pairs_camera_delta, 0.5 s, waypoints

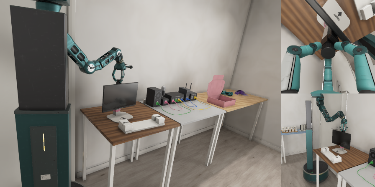R -180 -112 1451, -10 95 28, -49 20 -85, 35, tips 0 -26 152, 22 13 152, -23 13 152. Base. Camera 1408, 11 -96 -27

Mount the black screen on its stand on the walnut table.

position x=-1 y=+0 z=+0 rotation rx=+4.1 ry=-43.0 rz=-12.5 grip=+4 thumb thumb_x=+0 thumb_y=-2 thumb_z=+0 index index_x=+2 index_y=+1 index_z=+0 middle middle_x=-1 middle_y=+0 middle_z=+0 | base forward=+0 left=+0 turn_left=+0.0
